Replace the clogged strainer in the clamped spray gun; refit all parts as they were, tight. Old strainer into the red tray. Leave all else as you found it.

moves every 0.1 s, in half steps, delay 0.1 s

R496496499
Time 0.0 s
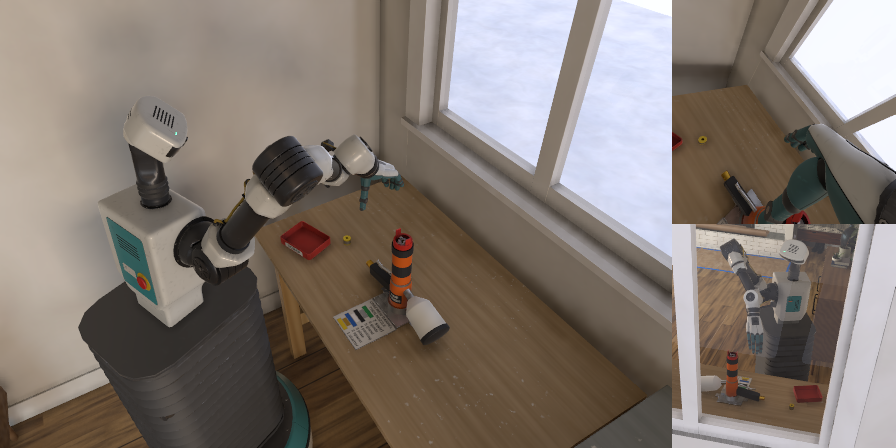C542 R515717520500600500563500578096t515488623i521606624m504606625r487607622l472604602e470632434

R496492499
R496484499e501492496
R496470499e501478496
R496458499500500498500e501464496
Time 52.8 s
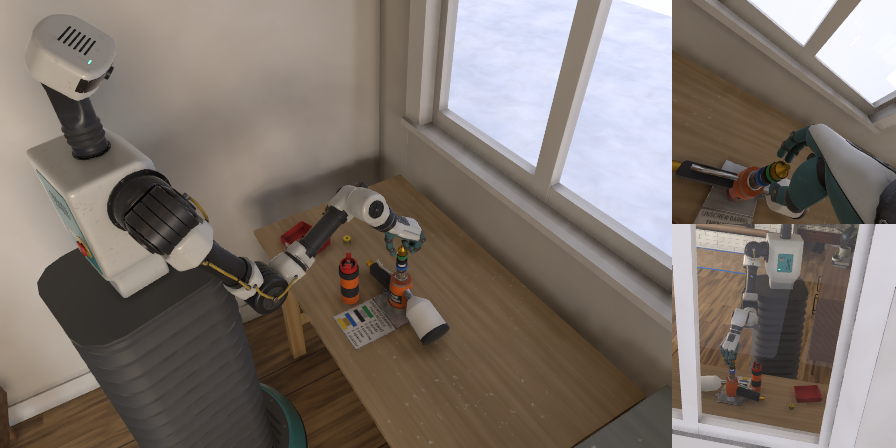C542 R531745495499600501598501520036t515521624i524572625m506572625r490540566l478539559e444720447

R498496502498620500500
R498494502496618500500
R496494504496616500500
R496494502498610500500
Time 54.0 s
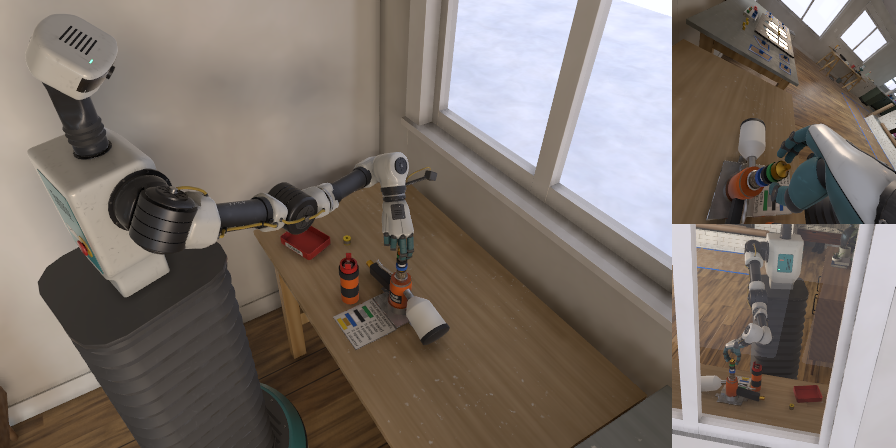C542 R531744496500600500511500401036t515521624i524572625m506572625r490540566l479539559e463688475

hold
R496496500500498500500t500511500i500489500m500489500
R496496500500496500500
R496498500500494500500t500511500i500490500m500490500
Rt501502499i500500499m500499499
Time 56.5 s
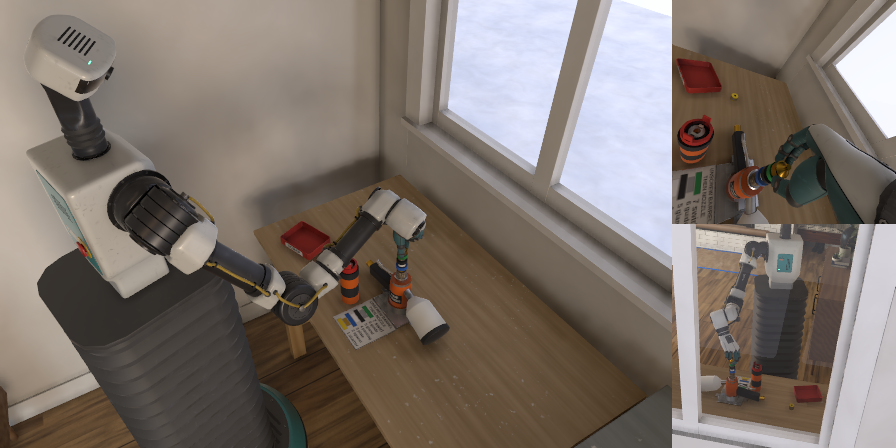C542 R531744495501600499508501600017t515530624i524562625m506563625r490543556l478542551e463714432

R498496502500394502500
R498496502500410502500
R498496502500422502500
R498496502500432502500
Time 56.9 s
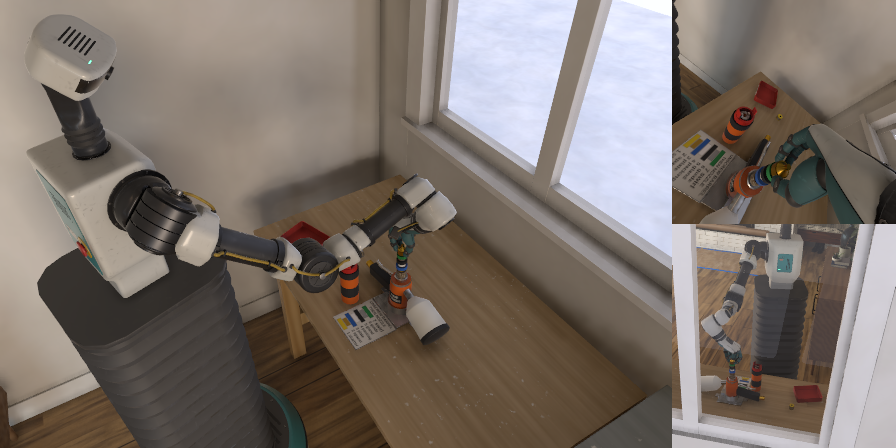C542 R531744495501600500444501583017t516531624i524562625m506563625r490543556l478542551e475700442

R498496502500444502500
R496494502498462502500
R496494502498482502500
Rt497518494
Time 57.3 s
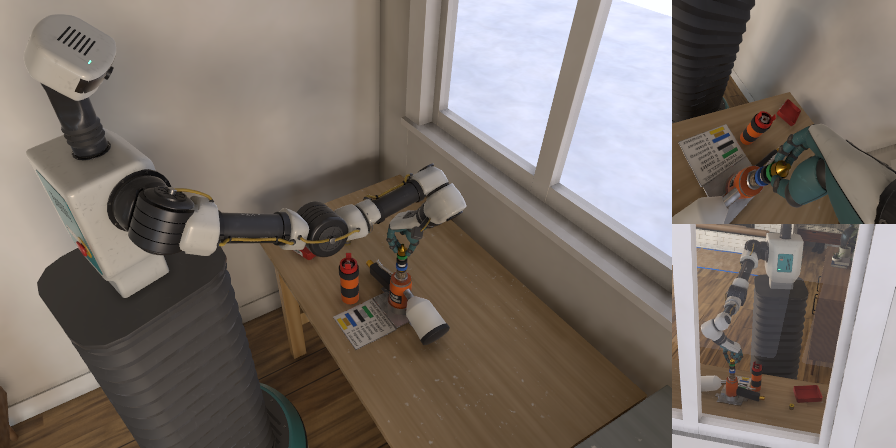C542 R531744495501600500419500559017t516531624i524562625m506563625r490543556l478542551e480685454

hold
hold
R496496500500500500500
hold
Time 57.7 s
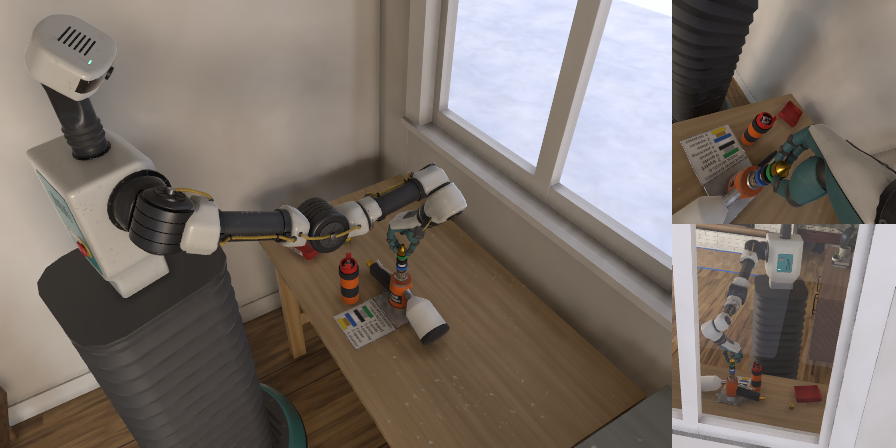C542 R531744495500600500419500559017t516531624i524562625m506563625r490543556l478542551e481683455

hold
hold
R496496502498504500500t498511497i499495499m500495498
R496496502498508502500t500502500i500499500m500499500
R496496502498524502500t500498500i500502500m500502500
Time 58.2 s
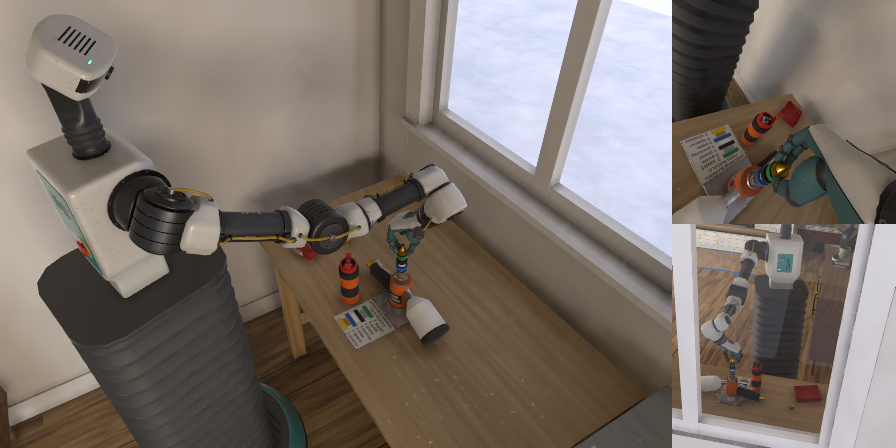C542 R531744495501600500419500559017t515531624i524562625m506563625r490543556l478542551e481684454

R498496502500542502500t500497500i500504500m500504500
R496496500500560500500t499493500i500508500m500508500r500499501l500499501
R494494498500574500500t499492500i499508500r500499502l500498504
R492494498500584500500t500495500r500498506l500499503
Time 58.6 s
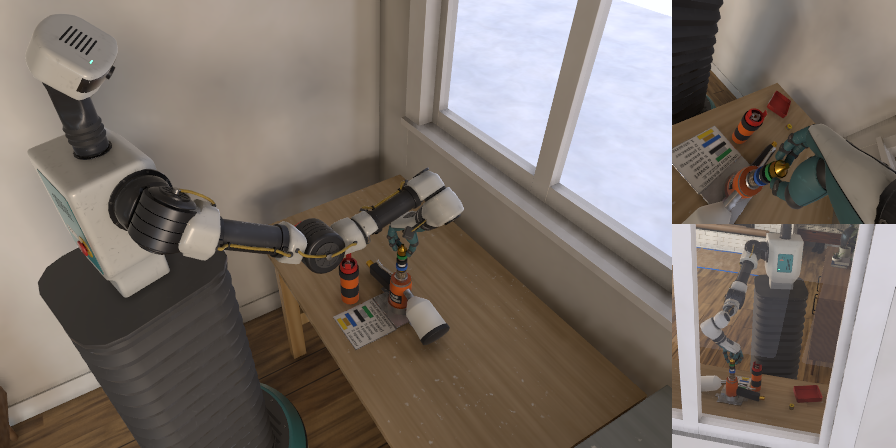C542 R531744496500600500436500577026t516526624i524567625m506568625r490543556l478541551e477695447

R494494500500598500500t500498500i500502500r500499504l501499505
R496496502500610500500l501499504
R496496502502616500500m501500500r500498503l501499504
R496496502502618500500r500498503l500500502
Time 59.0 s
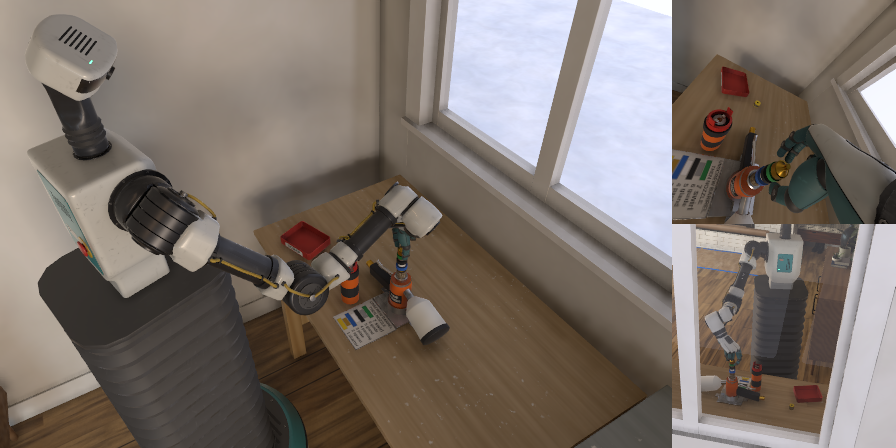C542 R531744495500600499497501600036t515521624i524573625m506572625r490541561l479539557e467710433

R498496502500620500500r500499503
R498496502500618500500l500500501
R498496502498618498500r500501501
R498498502498618498500r500501501
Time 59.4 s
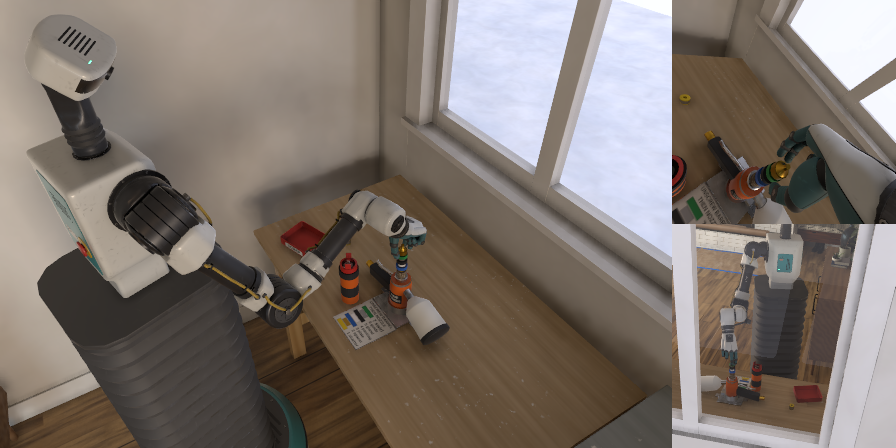C542 R531744495499600501570500571036t515521624i524573625m507572625r490539565l478539559e452720436

R498498502498620500500r500501501
R498496502498620500500
R498496502498618500500
R498496502498620500500
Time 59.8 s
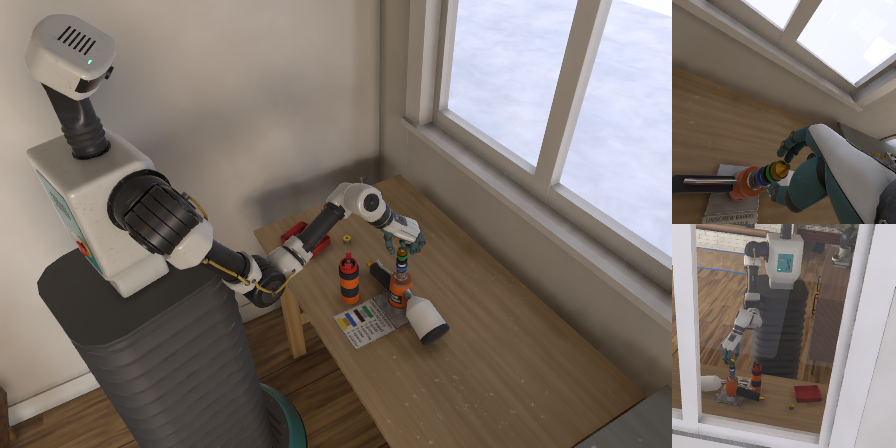C542 R531744495500600501600500499036t515521624i524573625m507572625r490540566l479539560e443719451

R498496502498620502500
R498494502496618502500
R496494500496608500500
R496494500498598500500
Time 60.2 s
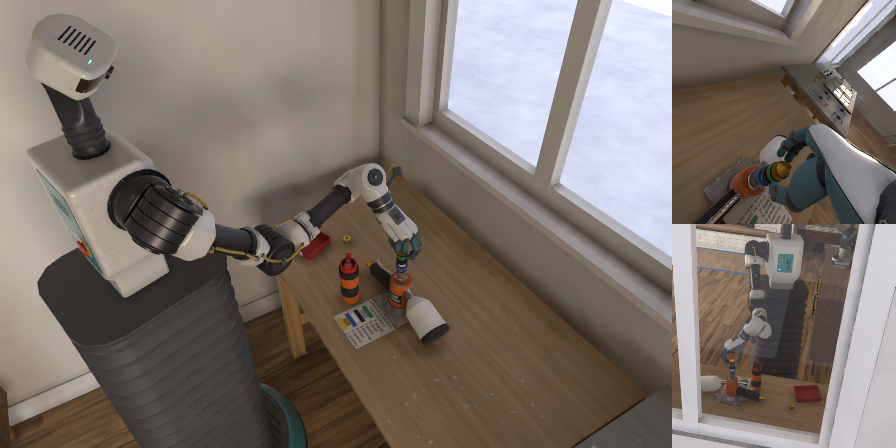C542 R531745496500600501568501426036t515521624i524573625m507572625r490540566l479539560e450708466

R496494500500582500500
R498492500500562500500
R496494498500538500500
R496494498500518500500
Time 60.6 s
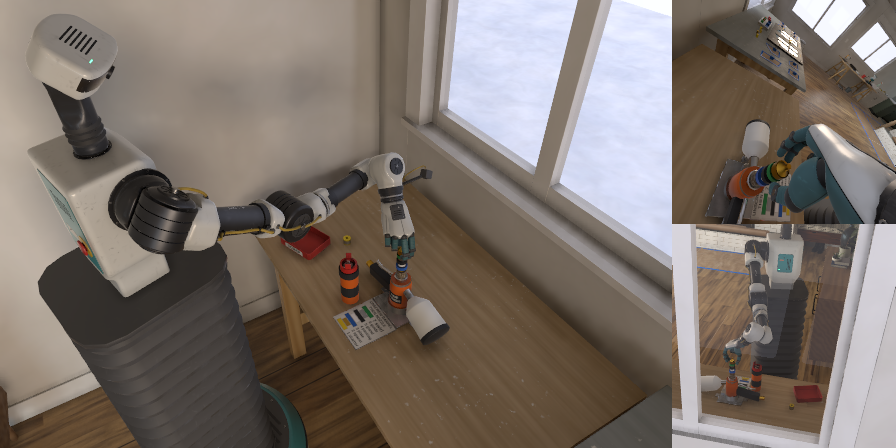C542 R531744496500600500517500401036t515521624i524573625m507572625r490540566l479539560e461691474

hold
hold
hold
hold
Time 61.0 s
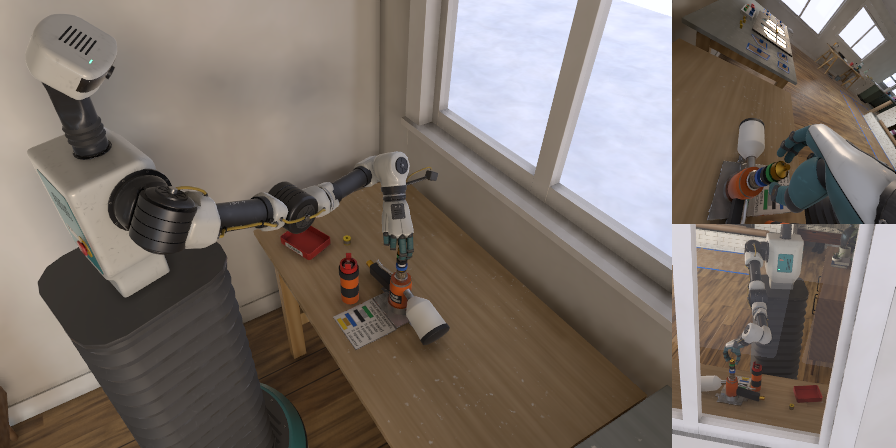C542 R531744495500600500509500400036t515521624i524573625m507572625r490540566l479539560e463687475

hold
R496496500500498500500t500511500i499489500m500488500
R496496500500494500500
Rt500511500i500489500m500494500
R496496500500496500500t500498500
Rt500506498i499498499m499494498l500500499
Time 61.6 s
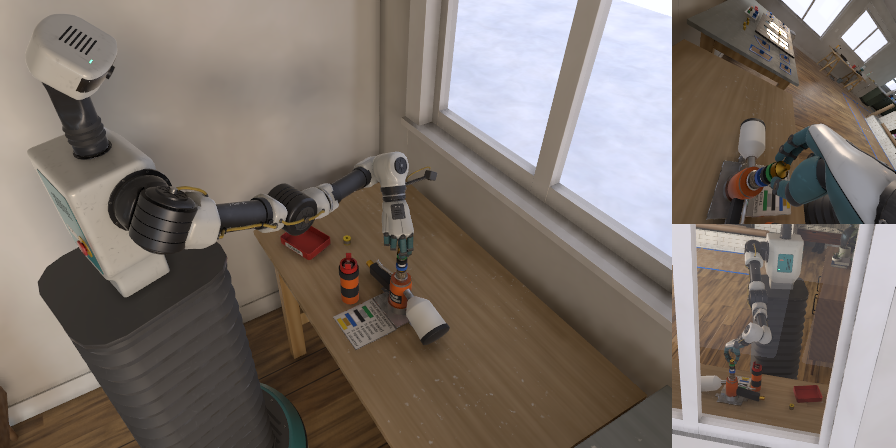C542 R531744495500600500511500401019t515529625i524563626m507564626r490540566l479539560e462689475

R498498500500494500500t501513496i498495498m499491497r500500497l501500497
R498498500500478500500t501515495m499491496
R496496500500458498500t501515496i499494498m500491497r500500497l501501497
R496496500500432498500r500500497l501500497
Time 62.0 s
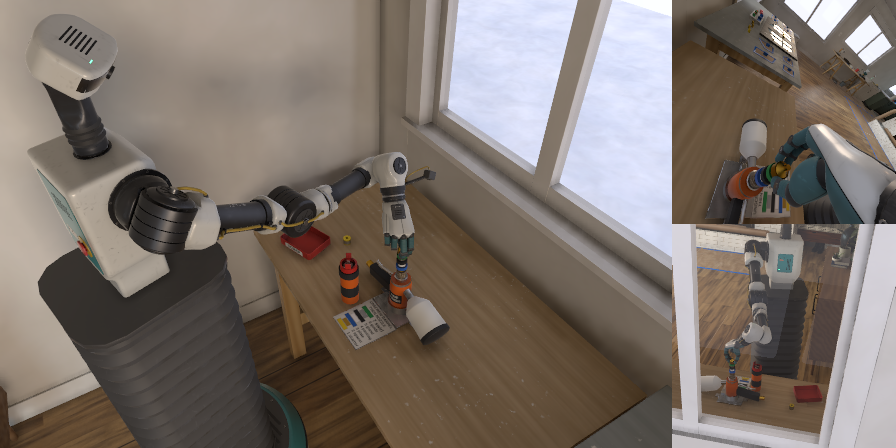C542 R531744495499600500518500402018t516530624i523562625m506562626r490540564l479539557e461691474

R496496500500414500500t500514496i499493498l500500498
R496496500500398500500t500516495i499492497m499490496r500500497l500500498
R498498500500388500500t500519494i499491497m499489495r500500497l500500498
R496498500500384500500t500521493i499490497m500488495l500501498
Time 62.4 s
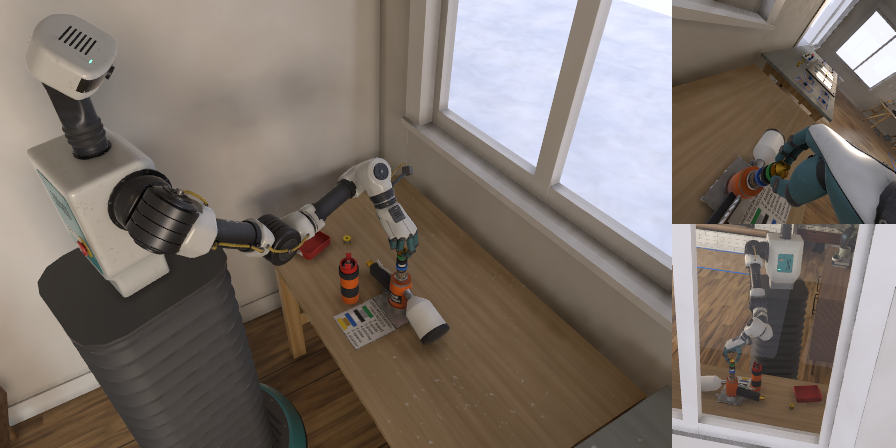C542 R531744495500600500566500425017t516530624i523562625m506562626r491540560l479539554e450707466

R496496500500382500500m500489495r499501498l500501498
R498496500500382500500t499520493
R498496500502382500500r500501499l500501499
R498496500502380500500
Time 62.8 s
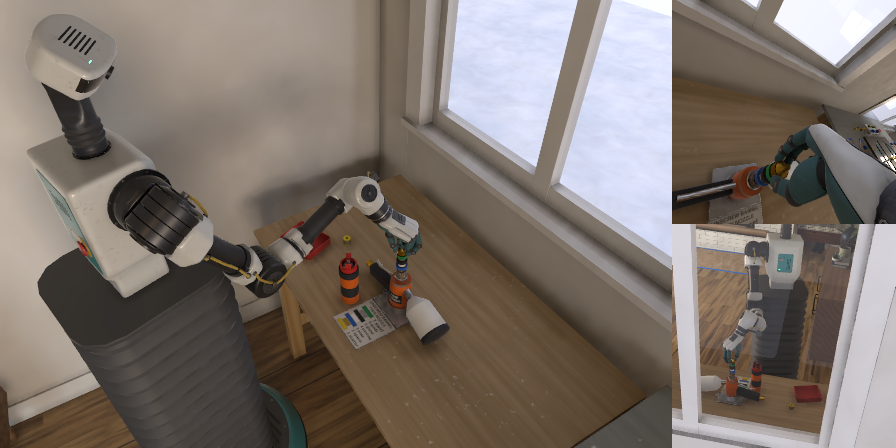C542 R531744495499600499600501496017t516530624i524562625m506562626r490541557l479540552e443718453

R498496500502378500500r500501499l500501499
R498496500500378500500
R498496500500382500500
R498496500502380502500r500501499
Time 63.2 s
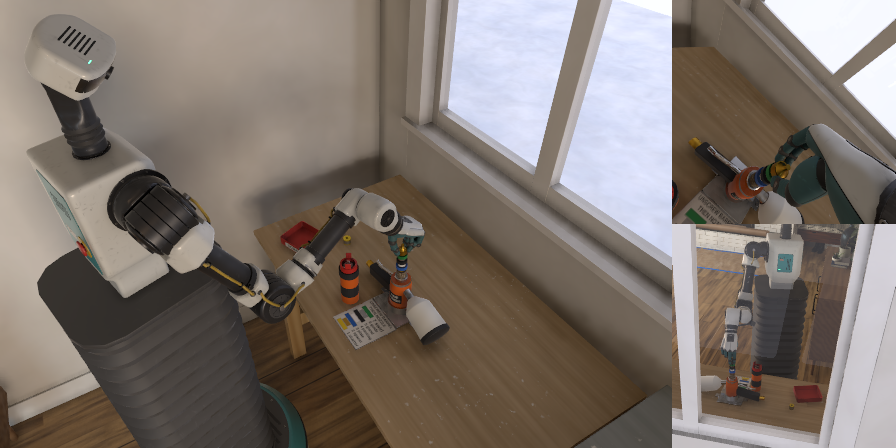C542 R531744495500600499572500570017t516530624i524561625m506562626r490542557l478542551e451720437

R498496500502382502500
R498496500502382502500
R498496500500384502500
R498496500500394502500
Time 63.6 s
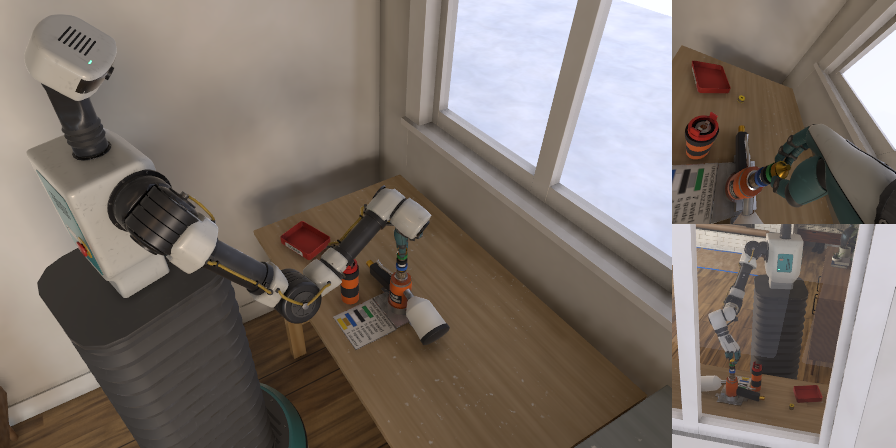C542 R531744495501600500499500600017t516530624i524561625m506562625r490543556l478542551e466711433

R498496500500410502500
R498496500500424502500
R498496500500432502500
R498496500500442502500t498520494
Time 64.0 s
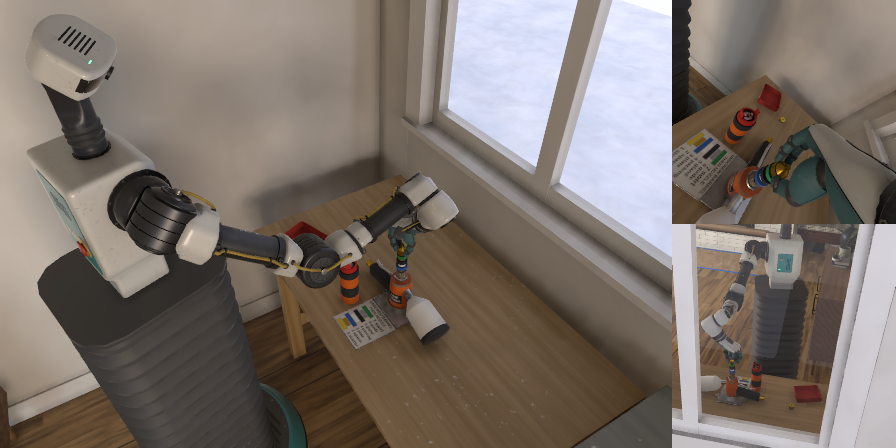C542 R531744495501600500439500579017t516530624i524561625m506562625r490543556l478542551e476697445

R498496500498454502500
R496496500498474500500
hold
R496496500
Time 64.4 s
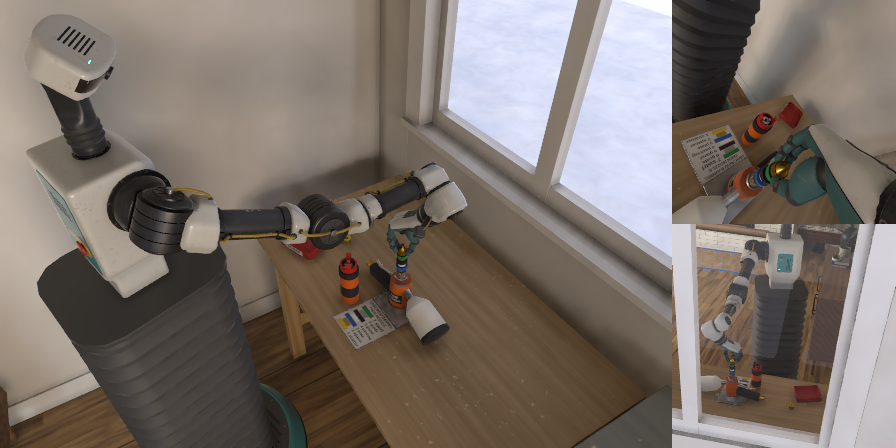C542 R531744495500600500417500556017t516530624i524562625m506562625r490543556l478542551e482681456

hold
R496496500500500500500
hold
Rt497520493m500489496
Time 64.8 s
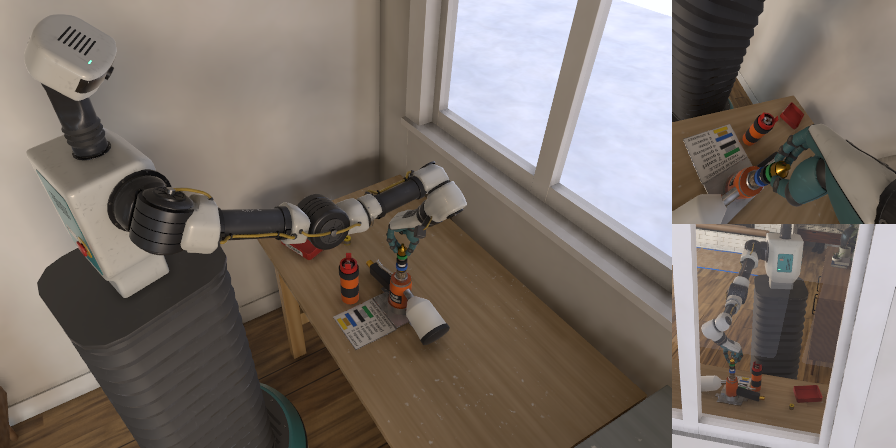C542 R531744495501600500417501555017t516530624i524562625m506562625r490543556l478542551e481682456

hold
hold
R498496500498504502500t499511497i499495499m499494498
R498496502498508502500t500501500i500499500m499499500
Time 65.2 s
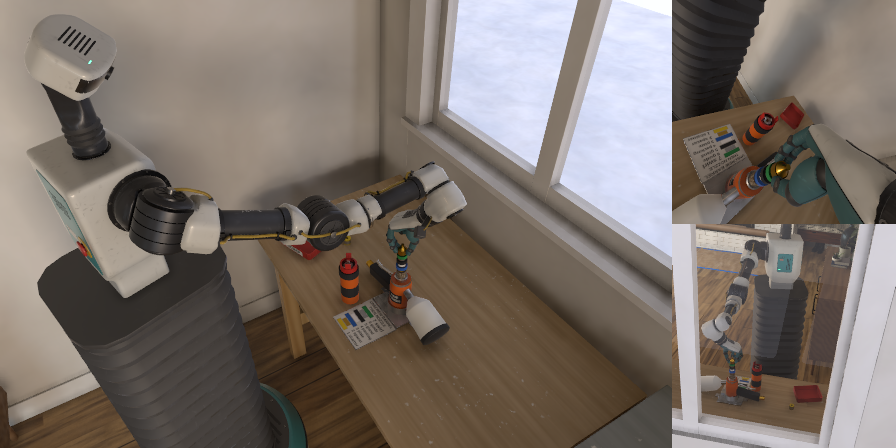C542 R531744495501600501417501555017t515530624i524561625m507563626r490543556l478542551e481683456

R498496502498522502500t500498500i500502500m500502500
R498496500500538500500t500496500i500504500m500503500
R496496498500556500500t500491499i500509499m500510499r500499502l500499501
R494496498500568500500t500492500i499509499m500508499r500499504l500499504
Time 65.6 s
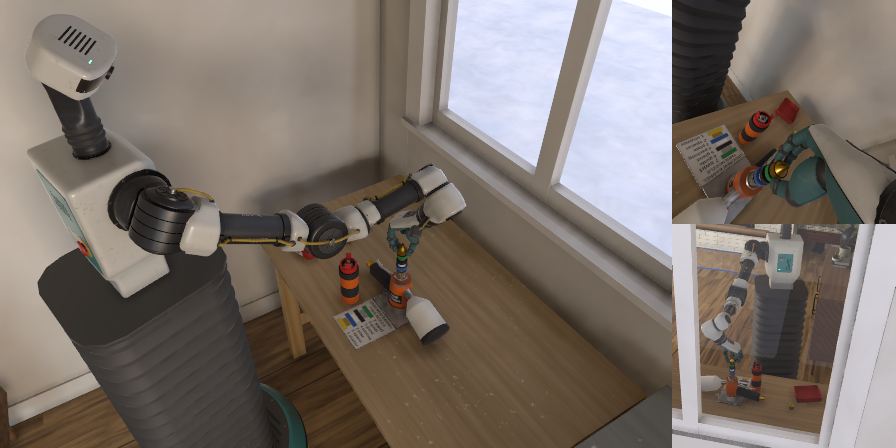C542 R531744496501600500425501566022t516527624i525565626m507565626r490543556l478542551e480688452

R494494498500576502500t500496500l500499503
R494494500502586500500t499500500i499502500r500499506l501499505
R496494500502600500500l500500503
R496496502500610500500r500499505l500500503
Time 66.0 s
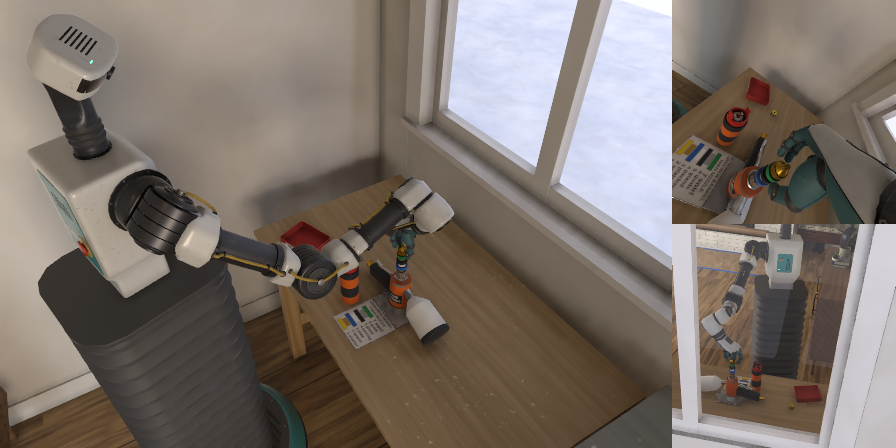C542 R531744495500600499467501594037t516521624i524573625m507573625r490541561l478540555e472705438

R498496502500616500500i500499500r500500502
R496496504500618500500r500500502l501499503
R496496502500620498500l501499502
R498496502500620498500
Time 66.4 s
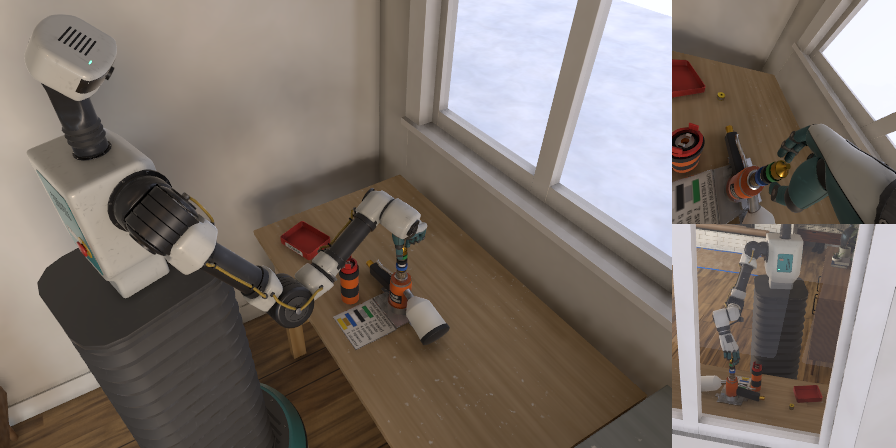C542 R531744495499600500543501590036t515521624i523572625m507573625r490540565l478540558e458717432

R498496502500620498500
R498498502498618500500
R498498502498618500500
R498498502498620500500
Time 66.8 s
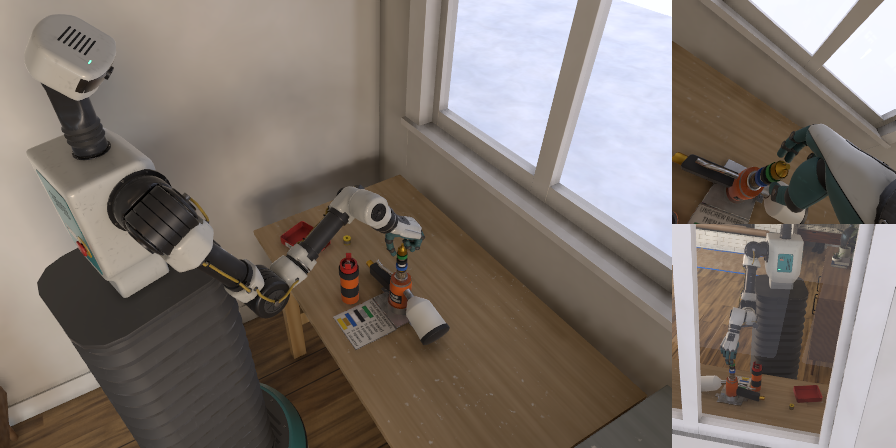C542 R531744495500600501595500531036t515521624i523572625m507573625r490540566l479539559e445721445

R498496502498620500500
R498494502498620502500
R498494502496618502500
R498494502496612500500
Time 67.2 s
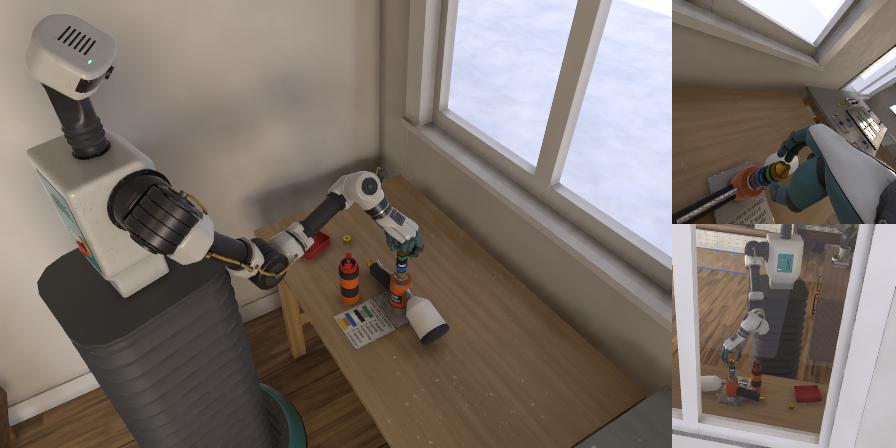C542 R531744495500600501587501451036t515521624i523572625m507573625r490540566l479539559e446714460

R496494500498606500500
R496496500500594500500
R498494498500574500500
R498494498500550500500
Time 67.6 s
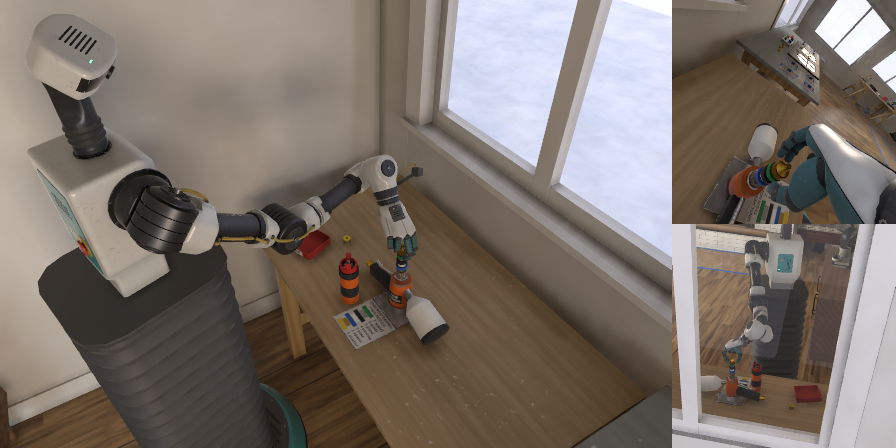C542 R531744496500600500533500406036t515521624i523572625m507573625r490540566l479539559e457697472

R496494498500526500500
hold
hold
hold
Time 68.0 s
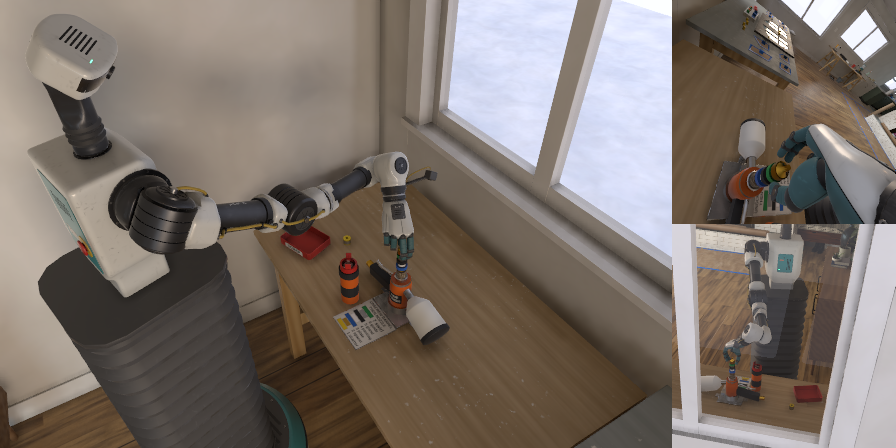C542 R531744495500600500510500401036t515521624i523572625m507573625r490540566l479539559e463689475

hold
Rm500499500
R496496500500498500500t500511500i500490500m500488500
R496496500500496500500
R496496500500494500500t500510500i500489500m500493500
Rt500498500i500496500m499500500
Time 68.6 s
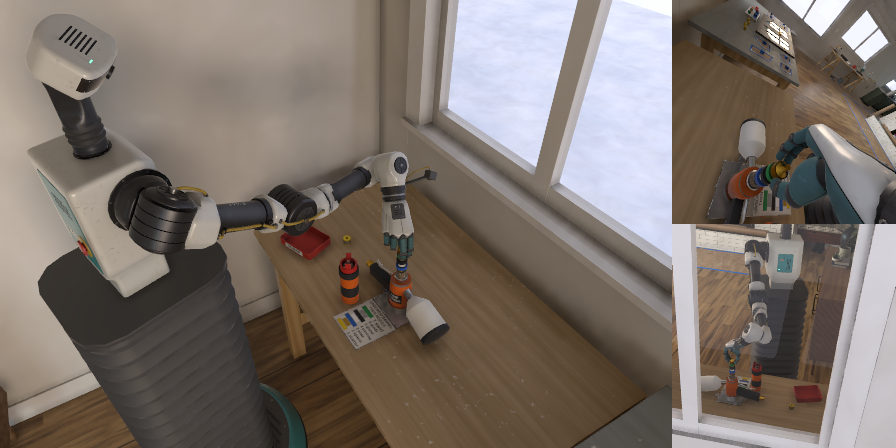C542 R531744495500600500512500401021t515528624i523565625m507564626r490540566l479539559e462689475

R496498500500496500500t500503499i500500499m499496499
R496498500500494500500t501512496i499497498m499492497r500500498l500500498
R496496500500478500500t501516495i499495498m500491496r500500497
R496496500500458500500m500492497l501500497
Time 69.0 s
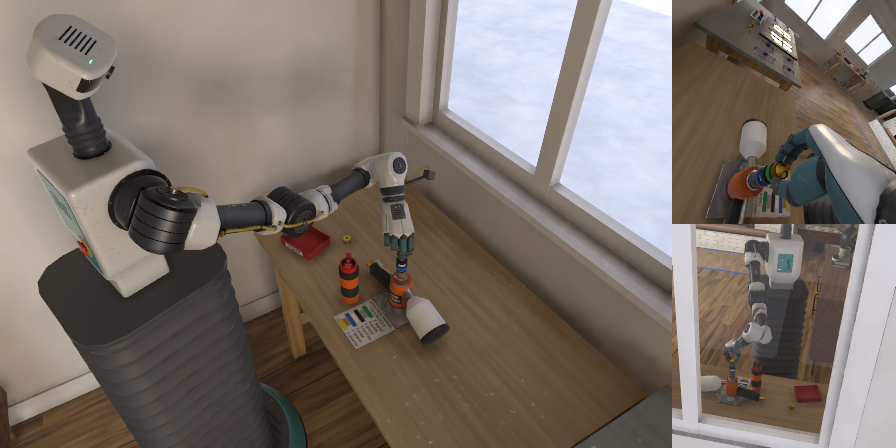C542 R531744495500600500515500401019t515529624i524563625m506563626r490540566l479539559e462690474

R496496500500432498500i499494499r500500497
R498496500500410498500t500514496m500492497r500500497l501501498
R498496500500396498500t499515496i499493498m500491496l500500498
R498496500500388500500t500517495i499492498m500490496r499500497l500500498
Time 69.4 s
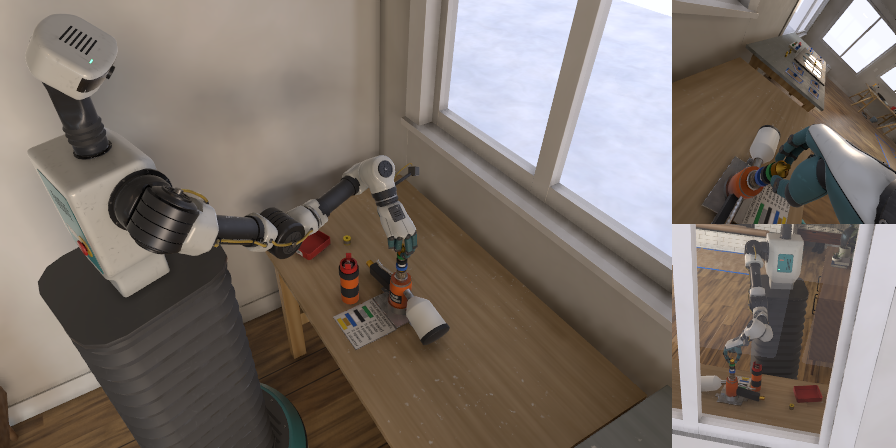C542 R531744496500600500554500416017t516530624i523563625m506563626r491540562l479540556e453704468

R498496500500384500500t500520493i499492497m500489495l500500498
R498496500500382500500r500501497l500501498
R498496500500382498500i499492497l500501498
R498496500500382498500m499490496r500501498
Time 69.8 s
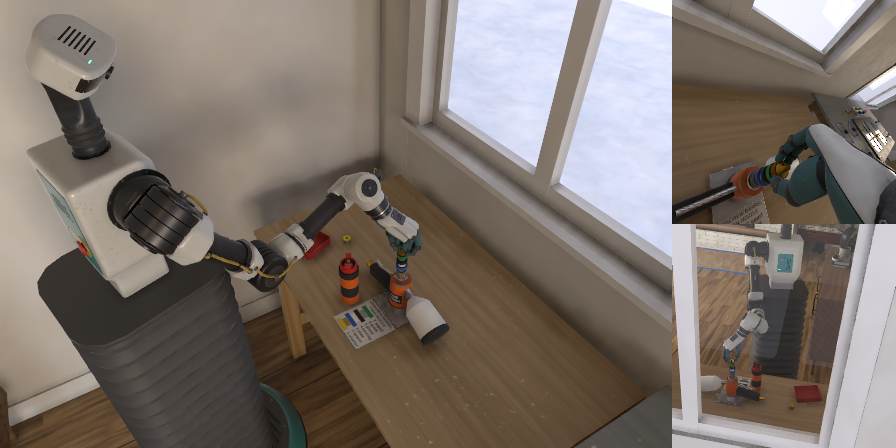C542 R531744495499600500598501479017t516530624i524562625m507562625r490540559l479540553e444717456

R498496500500380500500
R498496500500382500500t499520494r499501499l500501499
R498496500500380500500
R498496500500380500500
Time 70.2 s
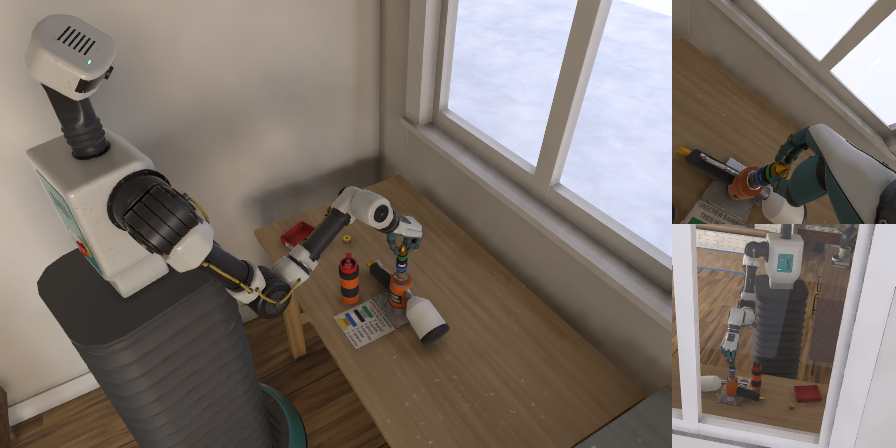C542 R531744495500600499583500556017t516530624i524562625m506562625r490541557l478541552e448721440

R498496500500382502500t499520493r500502499
R498496500500382502500
R498496500500382502500
R498496500500386502500
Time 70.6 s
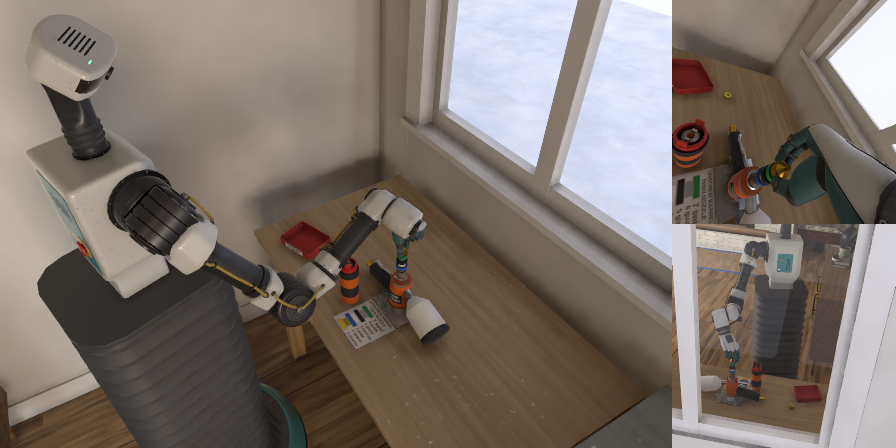C542 R531744495501600499515501599017t516530624i524562625m506563625r490543556l478542551e463714432

R498496500500398502500
R498496502500414502500
R498496502500424502500
R498496500500432502500
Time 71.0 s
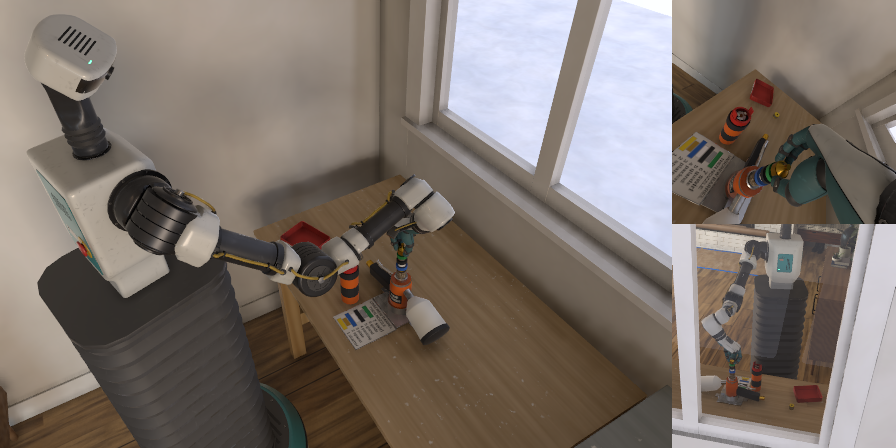C542 R531744495501600500448501585017t516530624i524562625m506563625r490543556l478542551e475700442

R498496502498442502500
R496496502498458502500
R494494500498476502500t498518493
hold
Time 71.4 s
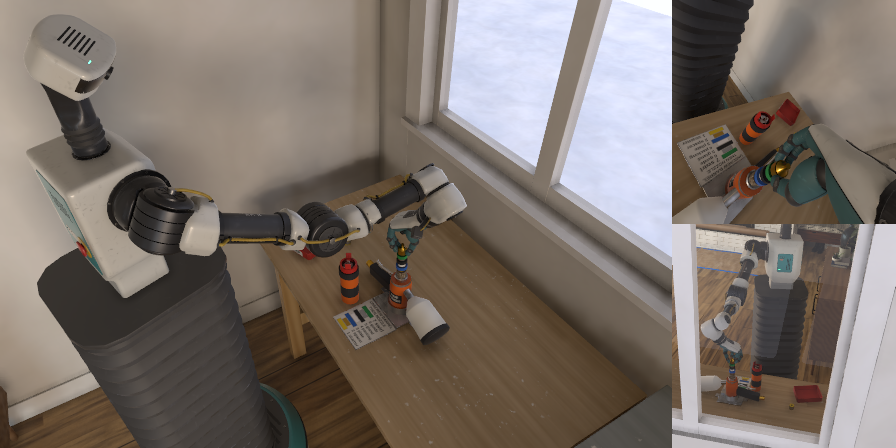C542 R531744495500600501419500559017t516531624i524562625m506563625r490543556l478542551e481684455

hold
hold
R496496500500500500500
hold
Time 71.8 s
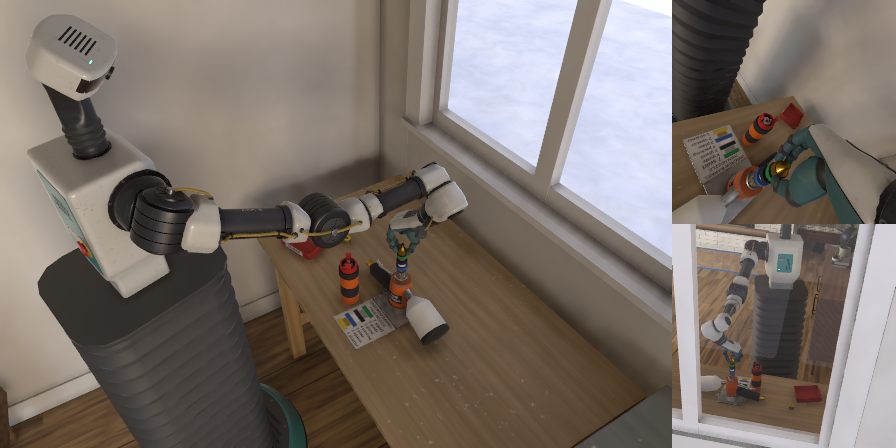C542 R531744495500600501417500556017t516531624i524562625m506563625r490543556l478542551e482681456

Rt497519494
hold
Rt497514496i499493498m500492497
R496496500498502500500t499505499i499498500m500497499
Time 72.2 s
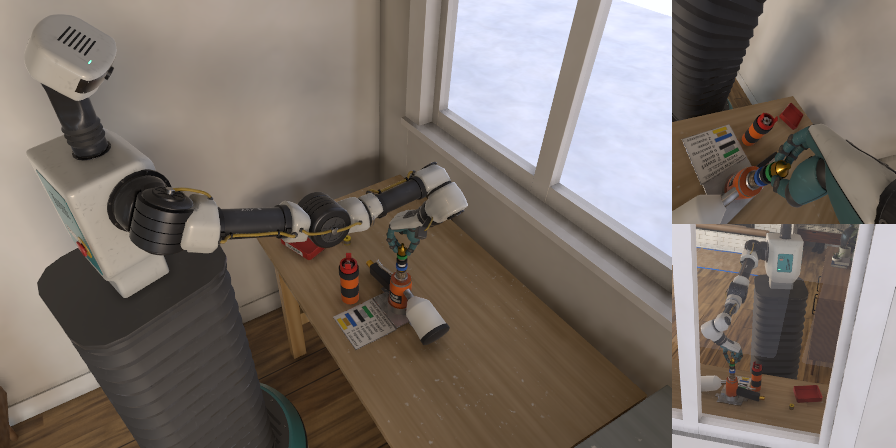C542 R531744495500600501417499555017t516531624i524562625m506563625r490543556l478542551e482681456

R496496502498508500500t500499500i500501500m500501500
R496496500498524500500t500497500i500503500m500503500
R496496500498540502500t500495500i500505500m500505500
R494496498498556502500t499492500i500508500m500508500r500498503l501498502
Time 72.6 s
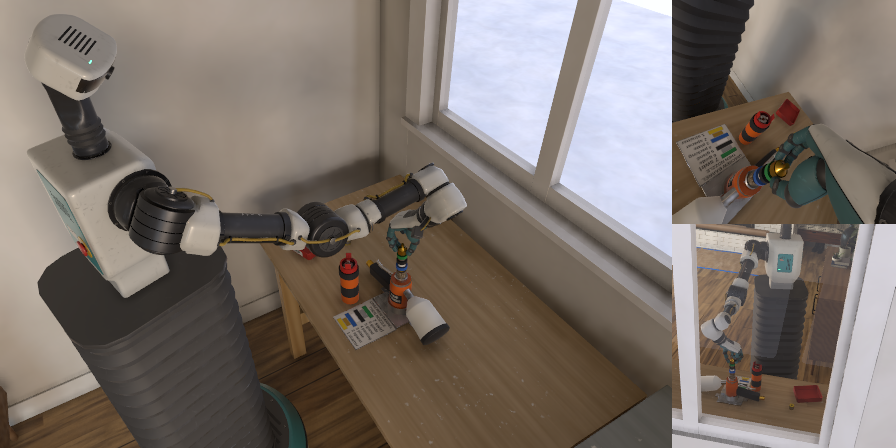C542 R531744496501600501423500564022t516528624i524565625m506565626r490543556l478542551e480685454

R494494498500568500500t499494500r500496505l501498505
R494494498500578500500t499497500i500503500r500499505l501498505
R494494500500592500500r500500503l500499502
R496496502500606500500r500500502l500500502
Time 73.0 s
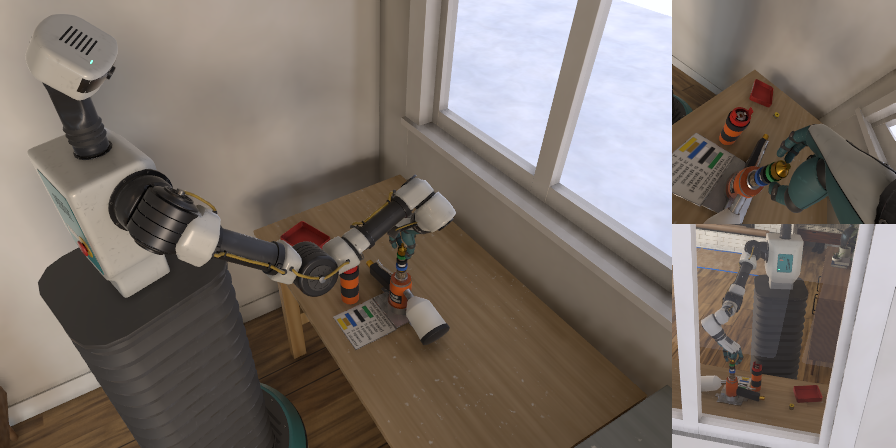C542 R531744495500600500461500592036t515521624i524572625m506572626r490541561l479539556e474702441

R496496502500614500500r500500502l500500502
R496494502502616500500r500500502
R496496502502616500500r500500502l500500502
R498498502500618498500r500500502
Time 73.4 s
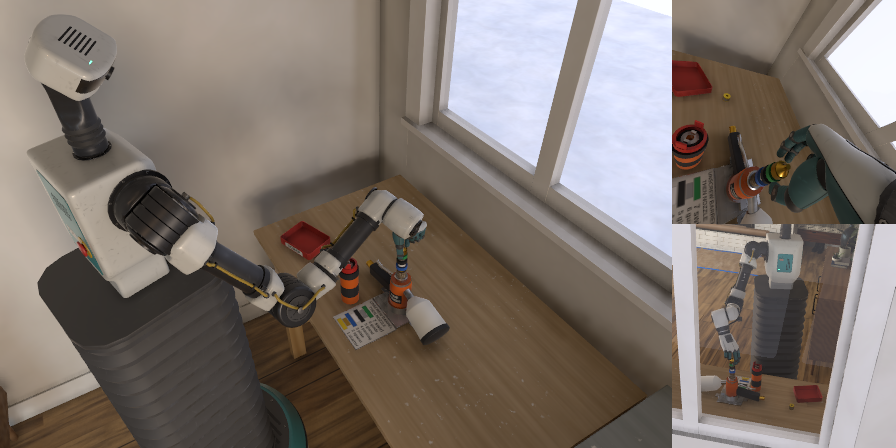C542 R531744495499600500537500593036t515521624i524572625m506572626r490541564l478539558e462715431

R498496502498618498500r500500502
R498496502498618500500l501500501
R498498502498616500500
R498498502498618500500
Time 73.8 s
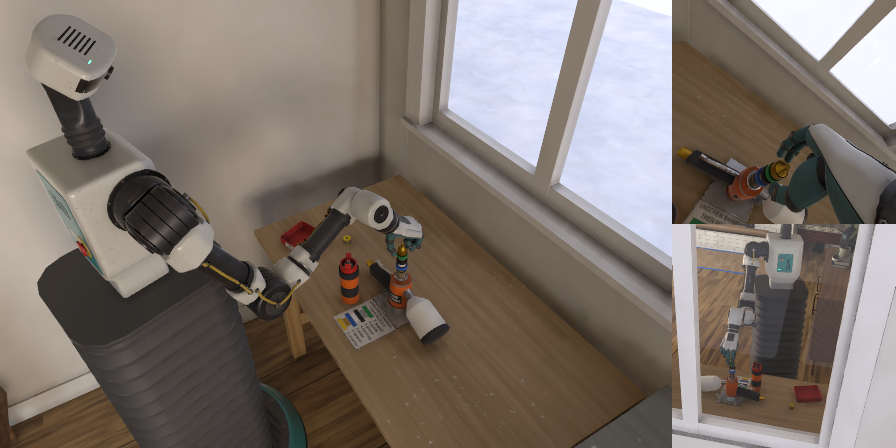C542 R531744495500600501592500538036t515521624i524572625m506572626r490541566l479539559e447721441

R498496502498616500500
R498496502498618500500
R498496502496618500500
R498496502496616502500
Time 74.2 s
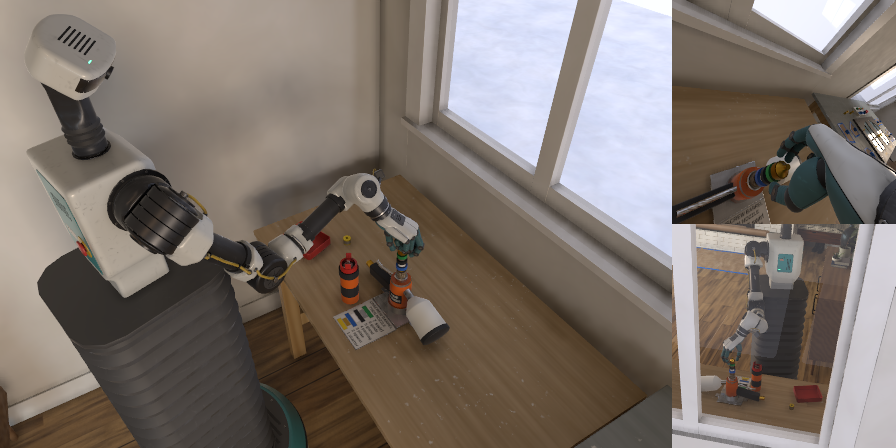C542 R531744495500600501592500460036t515521624i524572625m506572626r490541566l479539560e444716457

R498494502498612502500
R498494500498608500500
R496494498498590500500
R496494498500564500500
